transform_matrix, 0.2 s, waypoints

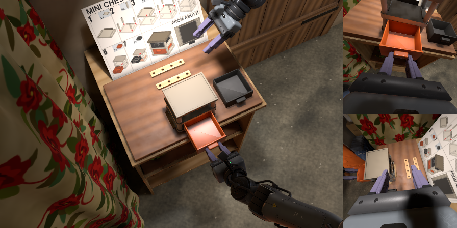R 518 -44 998, 66 39 -64, 51 -86 0, 60. L 456 259 819, 43 -72 -55, -86 -52 1, 35. Base. Camera 495 607 1887, 10 -40 -91, -99 -10 -7
right matrix: 0.551 0.512 0.660 0.518 0.332 -0.859 0.389 -0.044 0.766 0.005 -0.643 0.998; gripper: 0.060
left matrix: 0.287 -0.856 0.430 0.456 -0.465 -0.517 -0.719 0.259 0.837 0.006 -0.546 0.819; gripper: 0.035
base: 0.000 0.000 0.000

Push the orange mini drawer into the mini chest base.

right matrix: 0.552 0.504 0.665 0.518 0.323 -0.864 0.387 -0.044 0.769 0.001 -0.639 0.998
left matrix: 0.286 -0.856 0.430 0.472 -0.464 -0.517 -0.720 0.232 0.838 0.007 -0.545 0.820; gripper: 0.025
